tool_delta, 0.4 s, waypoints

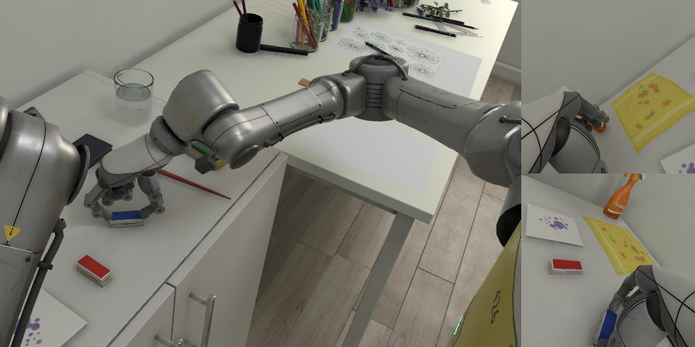R -121 639 648, 0 100 0, -98 0 -22, 26, tips 15 22 123, 17 79 123, 7 48 70, -11 45 62. L -278 452 378, 0 100 0, 89 0 -46, 104, tips 9 10 133, 25 -112 135, 6 -113 135, -11 -113 131. Camera 656, 9 62 78, 99 -15 0

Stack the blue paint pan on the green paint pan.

R500500502500500500503t500498500i500502500m500500500r500500500 L500500500
